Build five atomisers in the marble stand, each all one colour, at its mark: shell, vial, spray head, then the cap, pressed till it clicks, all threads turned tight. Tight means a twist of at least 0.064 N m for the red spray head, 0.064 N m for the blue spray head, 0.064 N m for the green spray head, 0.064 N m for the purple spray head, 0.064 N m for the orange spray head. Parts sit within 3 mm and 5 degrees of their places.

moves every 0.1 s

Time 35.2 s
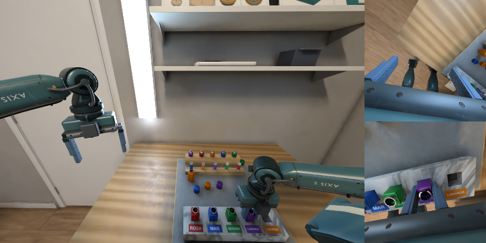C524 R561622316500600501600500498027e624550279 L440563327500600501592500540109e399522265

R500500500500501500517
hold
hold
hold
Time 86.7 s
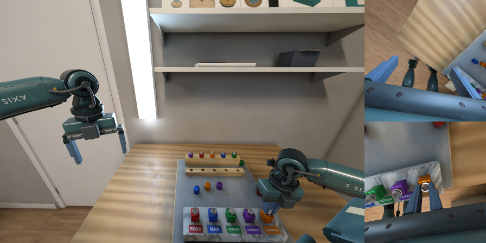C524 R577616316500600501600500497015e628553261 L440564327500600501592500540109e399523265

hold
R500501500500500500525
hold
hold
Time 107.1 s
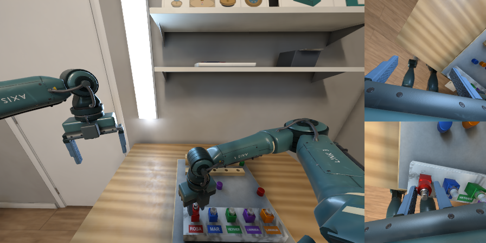C524 R513615317500600500588500547036e586545323 L440564327500600501592500540109e399522264

R500500500500446500500
R500500500500447500500e499496500
R500500500500450500500
R500500500500469500500
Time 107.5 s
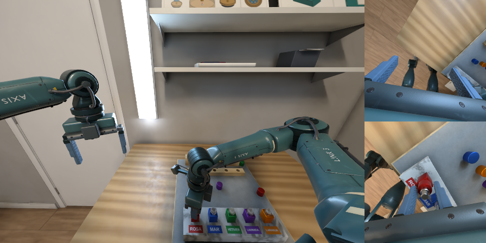C524 R513615317499600500527500596036e586544323 L440564327500600501592500540109e399522264

hold
R500500500500499500500
hold
R500500500500502500485
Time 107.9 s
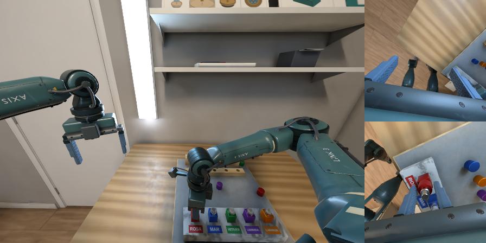C524 R513615317499600500518500598036e586544323 L440564327500600501592500540109e399522264

R500500500500515500500
R500500500500530500500
R500500500500542500500
R500500500500550500500e500499500
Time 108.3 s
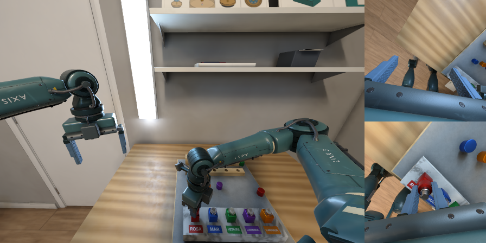C524 R513615317499600500564500577027e586545323 L440564327500600501592500540109e399522264

R500500500500553500500
R500500500500554500500
R500500501500554500500
R500500501500554500500e500501500
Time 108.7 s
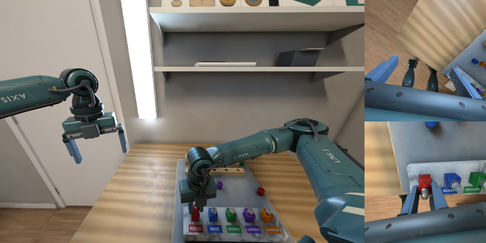C524 R513615317499600500599501516027e586545323 L440564327500600501592500540109e399522264

R500500500500554500500
R500500500500553500500
R500500500500553500500e500501500
R500500500500554500500
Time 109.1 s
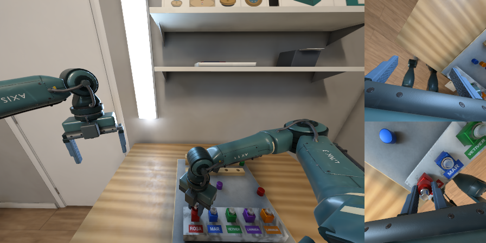C524 R512615317499600500572501430027e586546323 L440564327500600501592500540109e399522264

R500500500500554500500
R500500500500554500500e501501500
R501500500500554500500
R500500500500554500500
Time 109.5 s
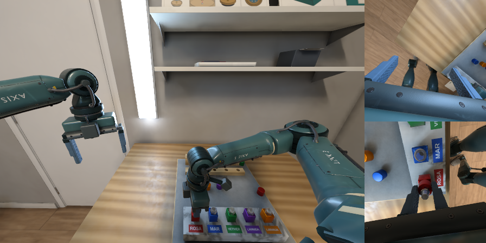C524 R512615317499600501497501400027e586546323 L440564327500600501592500540109e399522264

R500500500500554500500e499501501
R500500500500554500500
R500501500499554500500e500500500 Le500499500
R501501500499554500500
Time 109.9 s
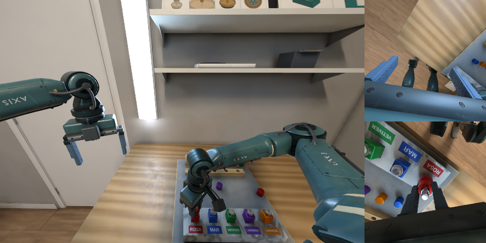C524 R512616317499600500424500435027e586548323 L440565327500600501592500540109e399522264

R501500500500553500500
R500500500500554500500
R500500500500554500500e500500501
R500500500500554500500
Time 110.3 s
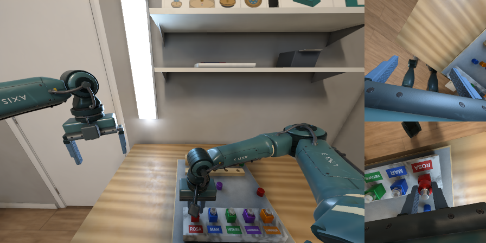C524 R513616317499600501400499501027e587549323 L440565327500600501592500540109e399522264

R500500500500554500500
R500500500500554500500
R500500500500554500500e500499501
R500500500500550500500
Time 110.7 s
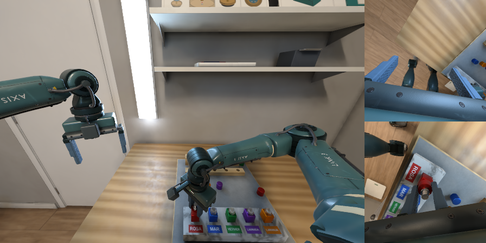C524 R513615317500600501440499580027e586549323 L440564327500600501592500540109e399522264

R500500500500530500500
R500500500500511500500
hold
hold
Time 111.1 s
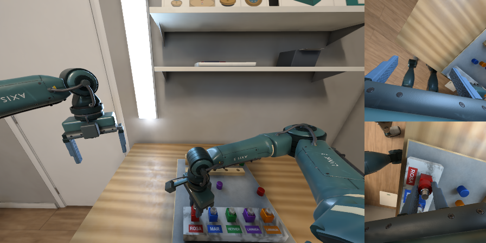C524 R513615317500600501456499590027e586549323 L440564327500600501592500540109e399522264

R500500500500485500510
R500500500500468500509
R500500500500457500500
R500500500500450500500e500496500
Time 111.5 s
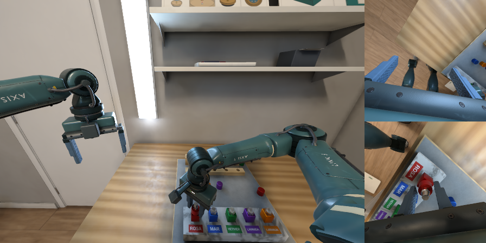C524 R513615317500600501418499557036e587550323 L440564327500600501592500540109e399522264

R500500500500447500500
R500500500500446500500
R500501500500446500500
R500500500500446500500e500497501
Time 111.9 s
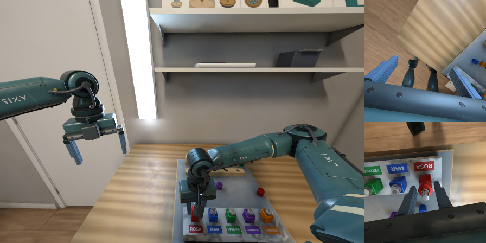C524 R513616317499600500402499478036e587549323 L440565327500600501592500540109e399522264

R500500500500446500500
R500500500500446500500
R500500500500446500500e499496501 Le500501500
R500500500500446500500
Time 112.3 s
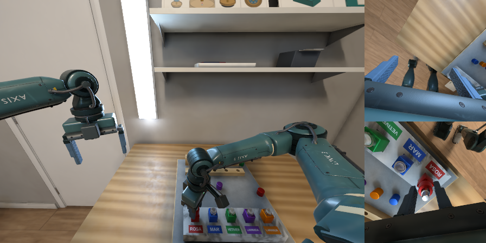C524 R513616317499600500451500413036e586548323 L440564327500600501592500540109e399522264

R500499500500446500500
R500500500500446500500
R500500500500447500500e500497500
R500500500500446500500
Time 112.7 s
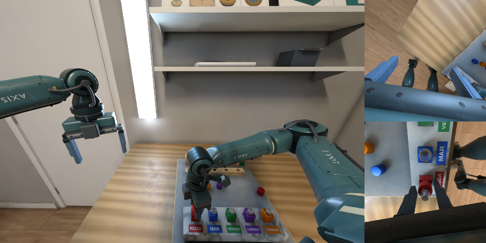C524 R513615317500600500531500405036e586546323 L440563327500600501592500540109e399521264

R500500500500446500500
R500499500500446500500e499496501
R500500500500446500500 Le499499501
R500501500500446500500e500498500
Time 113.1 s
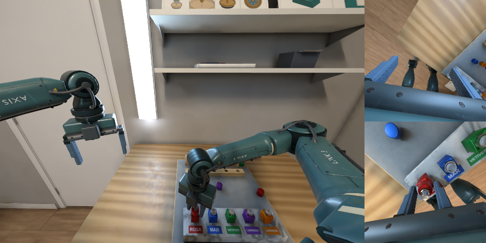C524 R512616317500600500586500450036e586547324 L440565327500600501592500540109e399523265

R501501500500446500500
R500499500500446500500e499495500
R500500499500446500500
R500500500501446500500
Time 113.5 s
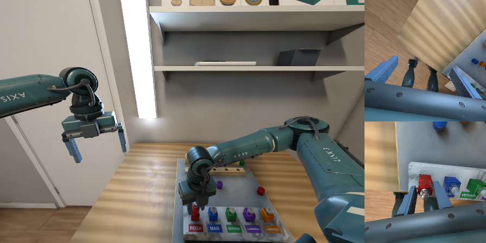C524 R513614317499600500592500539036e586544324 L440563327500600501592500540109e399522265

R500500501500446500500
R500500500500446500500e500496500
R500500500500446500500
R500500500500450499500
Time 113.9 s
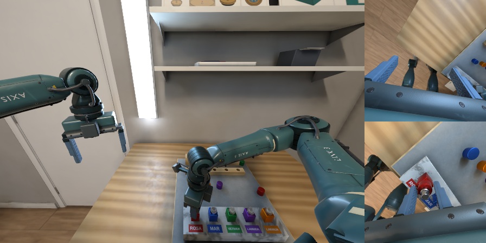C524 R513615317499600500534500594036e586543323 L440563327500600501592500540109e399522265

R500500501500469499500
R500500500500489500500
hold
hold
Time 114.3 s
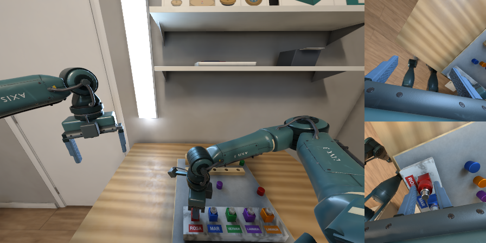C524 R513615317500600500516500599036e585543324 L440563327500600501592500540109e399522264

R500500500500516500485
R500500500500532500500
R500500500500544500500
R500500500500552500500e500500500
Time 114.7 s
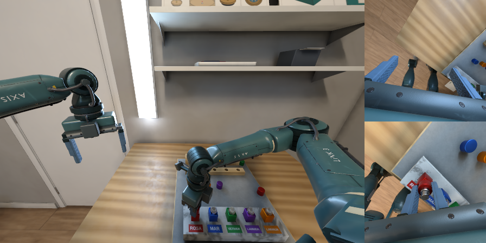C524 R513615317500600500564500577027e586544324 L440563327500600501592500540109e399522264

R500500500500555500500
R500500500500556500500
R500500501500556500500
R500500501500557500500e499499500
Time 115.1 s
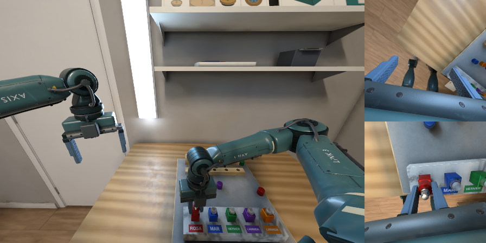C524 R513615317500600500600500502027e586545323 L440563327500600501592500540109e399522264

R500500500500556500500
R500500500501556500500
R500500500501555500500
R500500500500556500500e500501500
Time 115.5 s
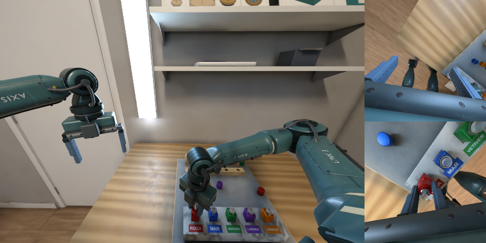C524 R512615317499600500567501426027e586546323 L440563327500600501592500540109e399522264

R500500500500556500500
R500500500500556500500
R501500500500555500500e499499500
R501500500500555500500
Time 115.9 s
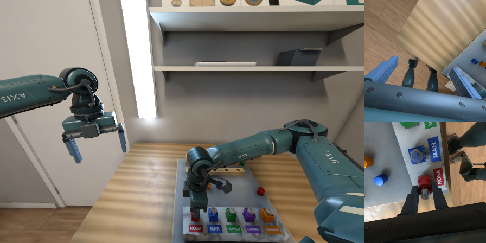C524 R512615317499600501498501400027e586546323 L440563327500600501592500540109e399522264

R500500500500556500500
R500500500500555500500
R500500500500544500500
R500500500500533500500e500499500
